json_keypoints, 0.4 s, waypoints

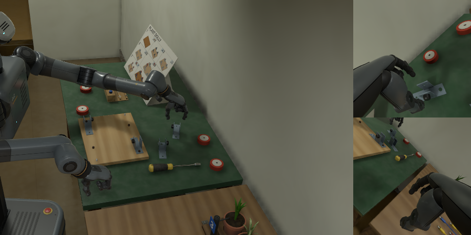R 491 -371 943, 1 0 -100, 87 49 1, 37, tips 17 9 123, 27 83 125, 6 44 75, -13 40 66. L 782 171 895, 3 1 -100, -98 -18 -3, 38, tips 17 -9 124, 27 -83 125, 6 -44 75, -13 -40 66. Base. Camera 644 -1416 2022, 7 81 -58, 100 -2 9
{"right": {"points": [490.0, -370.9, 1063.4, 466.2, -384.9, 943.2, 516.1, -356.6, 943.7], "thumb": [17.1, 9.4, 123.4], "index": [26.8, 83.0, 125.1], "middle": [5.6, 43.7, 74.7], "ring": [-13.1, 40.1, 66.3]}, "left": {"points": [778.2, 170.0, 1015.0, 753.1, 165.9, 894.2, 809.9, 176.2, 895.8], "thumb": [17.2, -9.2, 123.7], "index": [26.8, -82.9, 125.3], "middle": [5.6, -43.8, 74.9], "ring": [-13.1, -39.9, 66.4]}, "base": [0.0, 0.0, 0.000]}

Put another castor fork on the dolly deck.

{"right": {"points": [490.6, -370.7, 1063.2, 466.2, -385.2, 943.1, 516.4, -356.8, 943.3], "thumb": [17.0, 9.6, 123.4], "index": [26.5, 82.8, 125.0], "middle": [5.6, 43.7, 74.8], "ring": [-13.3, 40.5, 66.0]}, "left": {"points": [780.9, 166.9, 965.5, 755.7, 163.3, 844.7, 812.9, 172.6, 846.4], "thumb": [17.1, -8.4, 124.0], "index": [27.0, -83.0, 125.3], "middle": [5.6, -43.8, 74.2], "ring": [-13.0, -40.3, 66.3]}}
